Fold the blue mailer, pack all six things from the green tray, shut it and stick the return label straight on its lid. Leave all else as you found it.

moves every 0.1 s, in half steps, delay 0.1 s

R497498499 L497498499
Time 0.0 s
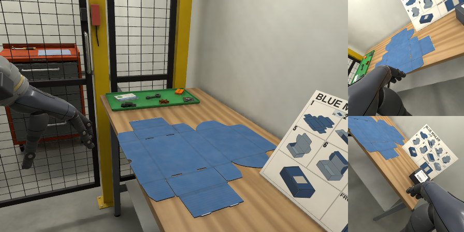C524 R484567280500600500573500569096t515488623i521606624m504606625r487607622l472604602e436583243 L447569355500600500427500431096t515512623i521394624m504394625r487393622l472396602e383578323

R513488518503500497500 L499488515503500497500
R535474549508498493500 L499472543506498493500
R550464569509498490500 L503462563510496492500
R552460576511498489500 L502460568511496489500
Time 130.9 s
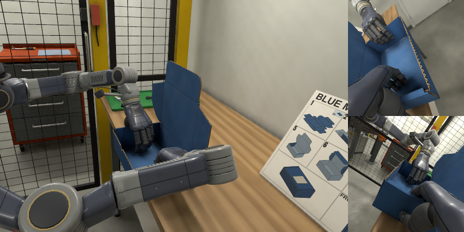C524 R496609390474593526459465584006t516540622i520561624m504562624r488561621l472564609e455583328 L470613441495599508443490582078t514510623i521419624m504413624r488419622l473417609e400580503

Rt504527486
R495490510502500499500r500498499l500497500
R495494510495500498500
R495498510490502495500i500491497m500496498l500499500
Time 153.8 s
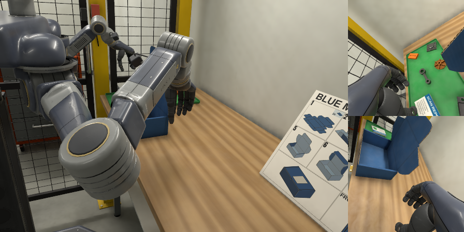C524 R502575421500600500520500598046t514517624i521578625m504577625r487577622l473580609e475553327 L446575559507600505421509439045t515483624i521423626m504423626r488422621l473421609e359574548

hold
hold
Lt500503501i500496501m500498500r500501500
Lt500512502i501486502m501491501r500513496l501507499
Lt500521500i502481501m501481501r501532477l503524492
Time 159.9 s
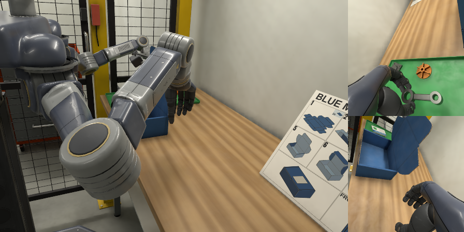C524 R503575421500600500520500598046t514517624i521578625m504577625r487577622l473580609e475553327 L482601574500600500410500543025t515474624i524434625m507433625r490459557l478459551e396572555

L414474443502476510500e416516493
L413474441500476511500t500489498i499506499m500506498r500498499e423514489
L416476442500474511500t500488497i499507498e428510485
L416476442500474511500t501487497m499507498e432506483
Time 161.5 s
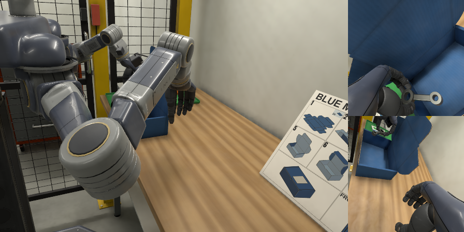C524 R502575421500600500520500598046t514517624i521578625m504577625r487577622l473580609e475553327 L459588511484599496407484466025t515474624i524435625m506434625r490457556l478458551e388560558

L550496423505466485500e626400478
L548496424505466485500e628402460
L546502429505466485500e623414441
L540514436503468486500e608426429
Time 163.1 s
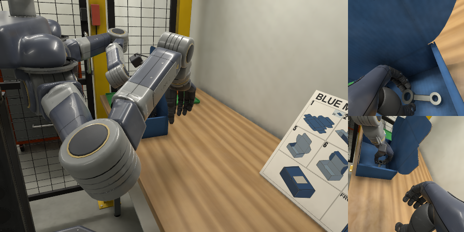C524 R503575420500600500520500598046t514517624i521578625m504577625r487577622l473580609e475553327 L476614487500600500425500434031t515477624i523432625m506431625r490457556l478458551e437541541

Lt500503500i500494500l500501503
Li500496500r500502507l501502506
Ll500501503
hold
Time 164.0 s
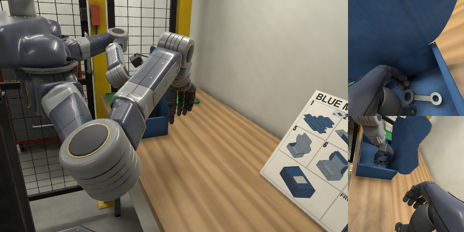C524 R502575420500600501520500598046t514517624i521578625m504577625r487577622l473580609e475553327 L476614487500600500425500434040t515481624i524425625m506426625r490459565l479461559e437541541

hold
L498474501
L498430501e485460506
L493402505e474446510
L488402509e466448513
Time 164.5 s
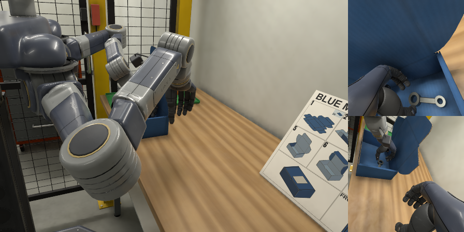C524 R503575420500600500520500598046t514517624i521578625m504577625r487577622l473580609e475553327 L476604487500600500425501433041t515481624i524425625m506425625r490460566l479461559e435537542

L479424525497508503500t500501500i500499500
L466454547495522510500e404502558
L455478568494532513500i500499500m500499500e371540570
L448490577492536514500t500501500i500499500e347554564
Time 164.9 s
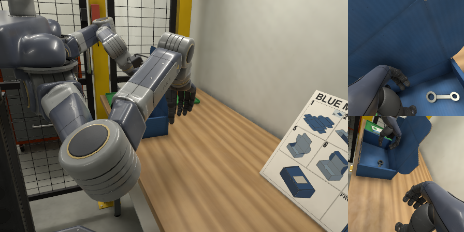C524 R503575420499600501520499598046t514517624i521578625m504577625r487577622l473580609e475553327 L470590494495600499419495442042t515482624i524425625m506425625r490460566l479461559e422530549

L445496581492536514500t500502500i500499500m500498500e340548541
L445496581495536515500i500499500m500499500
L446498578495536515500i500498500m500499500
L448500577494536513500i500499500
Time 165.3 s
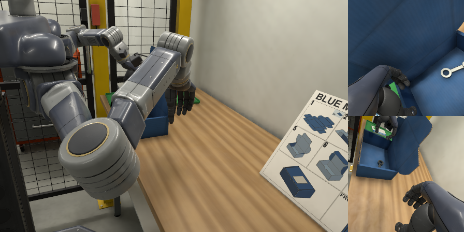C524 R502575421500600501520500598046t514517624i521578625m504577625r487577622l473580609e475553327 L459589512484599496407484466045t515483624i524424625m506423625r490460566l479461559e388541559

L456510576496532506500t500501500i500499500m500499500
L467526572501526491500i500499500e397560471
L479542568504520477500t500502500m500498500
L486554565505516468500i500499500m500499500
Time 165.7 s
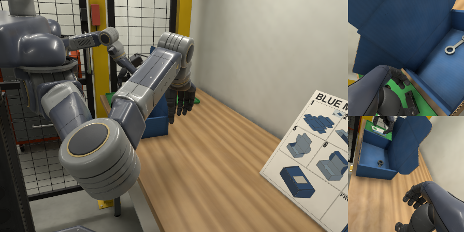C524 R502575421500600500520500598046t514517624i521578625m504577625r487577622l473580609e475553327 L451593528485599498402485487047t515484624i524422625m506422626r490460566l479461559e363553555

L493544550505510473500
L498520522503504486500
hold
L499500498
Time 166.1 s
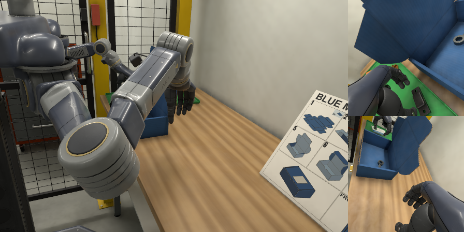C524 R502575421500600500520500598046t514517624i521578625m504577625r487577622l473580609e475553327 L450600537501600500400501493049t514485624i524422625m506421626r490460566l479461559e349569544

hold
L497516499
L500548500
L500562500e494530485
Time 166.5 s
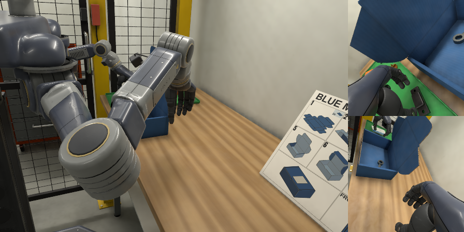C524 R502575421500600500520500598046t514517624i521578625m504577625r487577622l473580609e475553327 L450603537500600500400500493049t514485624i524422625m506421626r490460566l479461559e349570544

L500552500
L499530498
L499512498500500500500
L497508499t501495500i500504500m500504500
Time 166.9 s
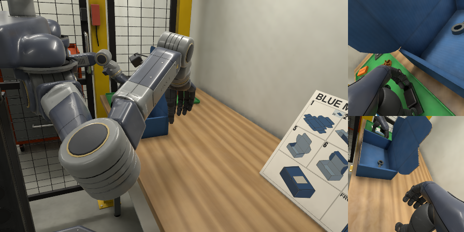C524 R502575420500600500520500598046t514517624i521578625m504577625r487577622l473580609e475553327 L451612537501600500400501493049t514486624i524422625m506422625r490460566l479461559e348575541

Lt501488500i500512500m500512500
hold
Lt501488500i500507500m500505500
Lt501501500i500505500
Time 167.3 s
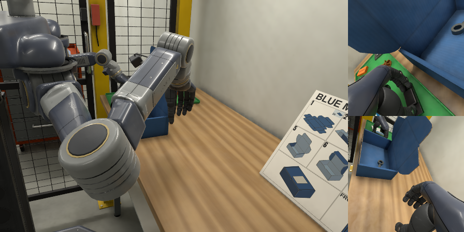C524 R502575420500600501520500598046t514517624i521578625m504577625r487577622l473580609e475553327 L451612537501600500400501493035t514481625i524430626m506431626r490460566l479461559e348575541

Lt501495499i500501500m500503499
Lt501490498i499504499m500506498r500499498l500500498
Lt502483497i499506499m500508498r500500497
L496506500m500506498l501500497
L496496500i499507499m500507498r500500497
L497480499r500500497l501499498
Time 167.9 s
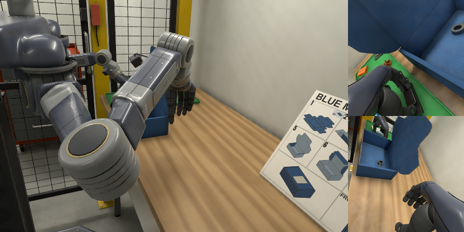C524 R502575420500600501520500598046t514517624i521578625m504577625r487577622l473580609e475553327 L451612537501600500400501493034t514480624i524431625m506432625r490460563l479461557e348575541

L500448500i499507498l500500498
L497426499t501485497r500500497l500500498
L497446497
Lr500499497l500499498
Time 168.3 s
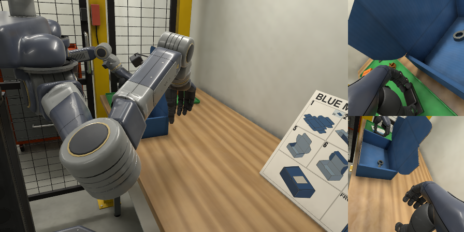C524 R502575421500600500520500598046t514517624i521578625m504577625r487577622l473580609e475553327 L451603537500600500400500493033t515480625i523431625m507432625r490460560l479460555e349570544

hold
hold
Lr500499498l500499498
L495492504500502500500
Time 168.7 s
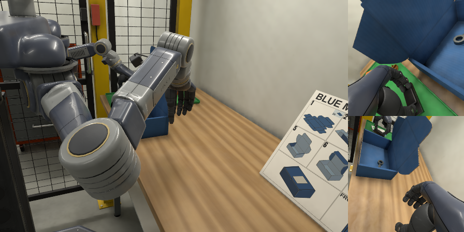C524 R502575421500600500520500598046t514517624i521578625m504577625r487577622l473580609e475553327 L451600537500600500400500493033t515480625i523431625m507432625r490459558l479459553e349569545

L478470527500508500500e483482494
L463448548500516500500t500485497r499498499e475474490
L467448532500520500500e483476496
L483460496500520500500
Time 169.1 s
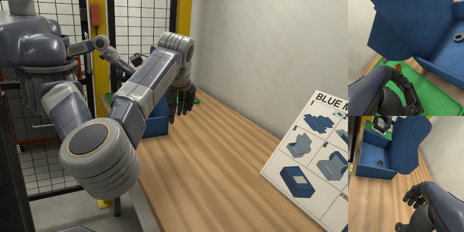C524 R503575421500600500520500598046t514517624i521578625m504577625r487577622l473580609e475553327 L447595542500600500400500499033t515480625i523431625m507431625r490458556l478458551e346566543

L507474450500520500500
L525486414500520500500
L532492398500520500500e546482532
L531492396500520500500e552476536
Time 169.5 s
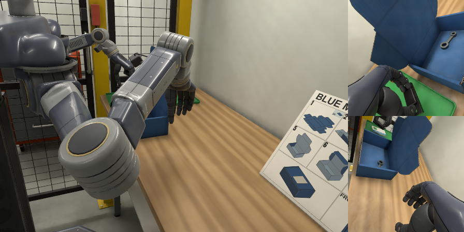C524 R502575421500600500520500598046t514517624i521578625m504577625r487577622l473580609e475553327 L447589534500600500401500515033t514480624i523431625m507431625r490457556l478458551e349564546

L529492397500520500500e564472538
L530492399500520500500e577476539
L532492398499520498500e593476536
L532492398499520498500e605470529
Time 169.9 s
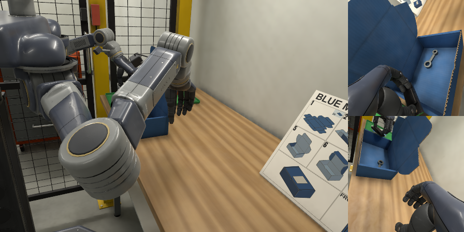C524 R502575421500600500520500598046t514517624i521578625m504577625r487577622l473580609e475553327 L454587511500600501405500530033t514480624i523432625m507431625r490457556l478458551e363558554

L530492399498520501500e614470523
L528494399498520501500e618470513
L528502404499520498500e616476501
L524512416499518498500e604484493
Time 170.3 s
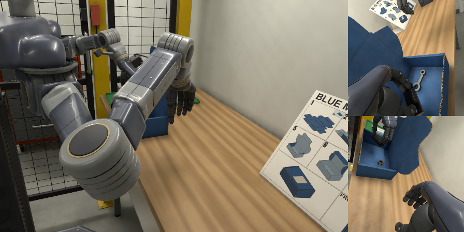C524 R502575421500600500520500598046t514517624i521578625m504577625r487577622l473580609e475553327 L461586489499600500410499544033t514480624i523432625m507431625r490457556l478458551e388551559

L515540443500512500500
L508568471
L502586489
L497590499e489554498
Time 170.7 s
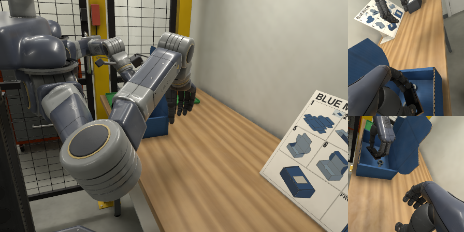C524 R503575420500600501520500598046t514517624i521578625m504577625r487577622l473580609e475553327 L466595476499600501415499552033t514480624i523432625m507431625r490457556l478458551e404552557

L496572501e486542497
L496550501t501488498i500505499m499506498e487532499
L498528501t500496500i500502500m500502500e493520498
L498510501t500501500i500499500m500499500
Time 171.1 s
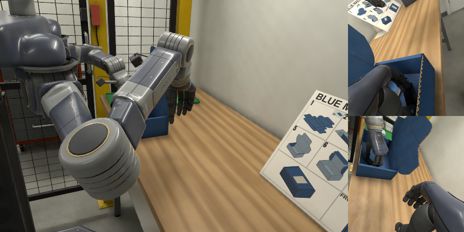C524 R502575420500600500520500598046t514517624i521578625m504577625r487577622l473580609e475553327 L466611475500600500415500552033t514480624i524431625m506431625r490457556l478458551e403562557

L498506501t500502500i500497500m500497500
Lt500503500i500496500m500496500
Lt500504500i500494500m500495500
L497506503500500500500t501504500i500491501m500492501r500502504l501502502
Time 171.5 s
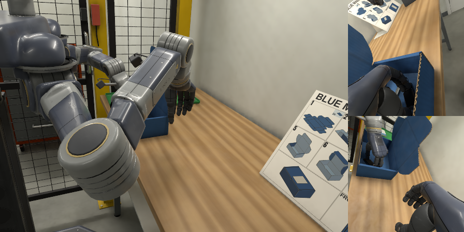C524 R502575420500600501520500598046t514517624i521578625m504577625r487577622l473580609e475553327 L466612475500600500415500552037t514482624i523431625m506430625r490457556l478458551e403562557

Lt502504500i500490501m500492501r500501504l501502506
Li500491500m500493500r500502507l500501504
L498498501m500494500r500500504l500501503
L498460501i500494500r500500503l500500502
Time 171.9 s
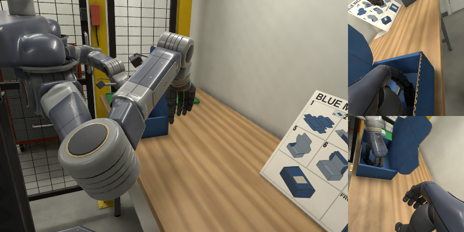C524 R502575420500600501520500598046t514517624i521578625m504577625r487577622l473580609e475553327 L466612475501600500415501552045t514484624i523424625m506423625r490459560l479460555e402563557

L497418503t501503500i501500500m500500501r500500502
L492404507t500498500i500503500m500503500r500500502l501500502
L490414519i500501500m500501500r500501503l501500503e485448506
L483440545504498499500t500492499i499502500m500502499r500501501l501500501e450462508
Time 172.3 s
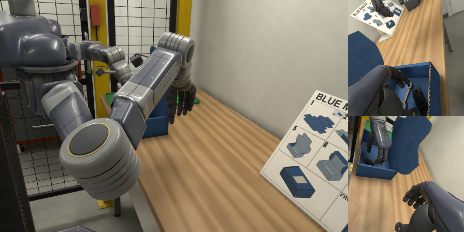C524 R503575420500600500520500598046t514517624i521578625m504577625r487577622l473580609e475553327 L465596477500600500415500552050t516486624i524421625m506421625r490459564l479461558e401552558

L476466571506496498500t500499500i500501500m500501500r500501501l500500501
L467484589507494497500t500495500i500503500m500504500r500500499l500500499
L464494597507494497500t499503500i500501500m500500501r500500501l500500501
L465496599507494497500m500499500e387526483
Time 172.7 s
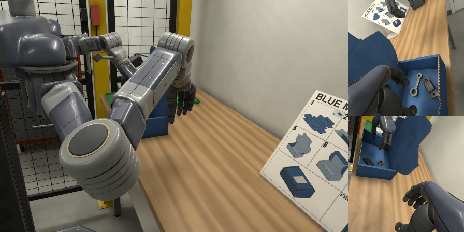C524 R503575420500600501520500598046t514517624i521578625m504577625r487577622l473580609e475553327 L461589490502600504413500550044t516482624i524422625m506423625r490460565l479461559e386552559

L467496600507494497500t500504500i500499500e398522474
L467498598508496499500t500502500e408520471
L467498598508496499500m500499500e421520468
L465500599507494497500t500501500e433522463
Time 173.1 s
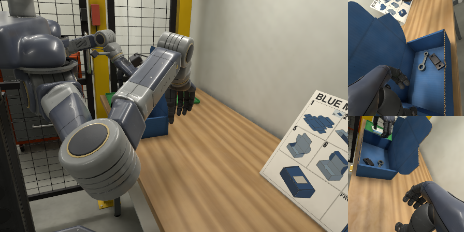C524 R502575421500600500520500598046t514517624i521578625m504577625r487577622l473580609e475553327 L454588512504599509411499546047t515484624i523422625m506422625r490460566l479461560e362557554

L465502599509494496500i500499500e442522464
L467504598509494496500e454518468
L472504596507496497500t500501500i500499500m500499500e467512476
L491506589508496499500
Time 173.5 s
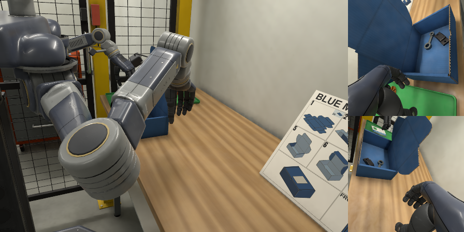C524 R502575421500600500520500598046t514517624i521578625m504577625r487577622l473580609e475553327 L446589537507599516409499542049t515485624i523421625m506421625r490460566l479461560e347563544

L516510582510494498500t500501500i500499500
L548512570509494496500
L571512563509494496500t500501500i500499500m500499500e558494536
L580512559509494496500e570488538
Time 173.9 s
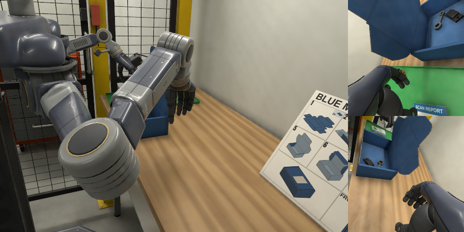C524 R502575421500600500520500598046t514517624i521578625m504577625r487577622l473580609e475553327 L450591553508597521408499539050t515486624i523421625m506420625r490460566l479461560e351564547

L583512556509494496500t500501500i500499500e573490534
L585510555509494495500e575494529
L585510555509494495500t500501500i500499500m500499500e578496524
L585510555509496496500e582498520
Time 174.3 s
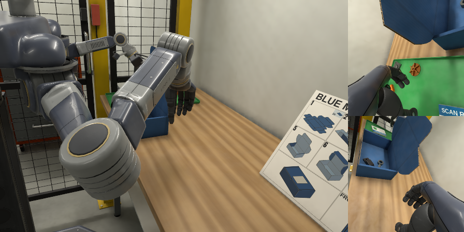C524 R502575421500600500520500598046t514517624i521578625m504577625r487577622l473580609e475553327 L469594567509596527406499535052t515486624i523420625m506420625r490460566l479461560e366562554

L586512557509496496500t500501500i500499500e583496516
L586510557509494495500e583494511
L586510557509494495500t500501500m500499500e583494505
L585510555509494495500e590494500
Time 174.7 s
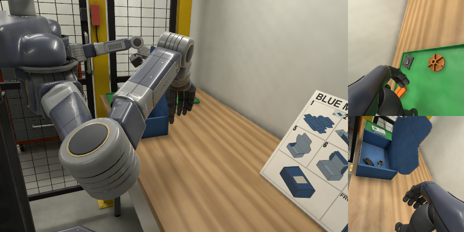C524 R502575421500600500520500598046t514517624i521578625m504577625r487577622l473580609e475553327 L487597580509594532405499531053t515487624i523419625m506419625r490460566l479461560e384561558

L587510555511494494500t500501500i500499500e594494494
L588510557511494494500
L582508552509496495500
L550504530506498498500
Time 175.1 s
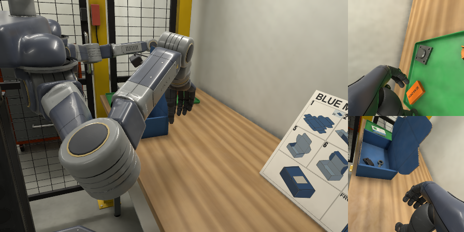C524 R502575421500600500520500598046t514517624i521578625m504577625r487577622l473580609e475553327 L506600593510592538404500527055t515488624i524418625m506418625r490460566l479461560e404560557

L516498509504498499500
hold
hold
hold
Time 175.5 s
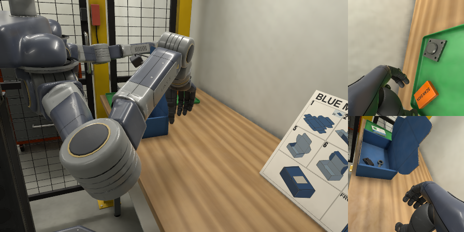C524 R502575421500600500520500598046t514517624i521578625m504577625r487577622l473580609e475553327 L513601597510591541403500525055t515488624i524418625m506418625r490460566l479461560e412559555

hold
L501500497
L500498496
hold
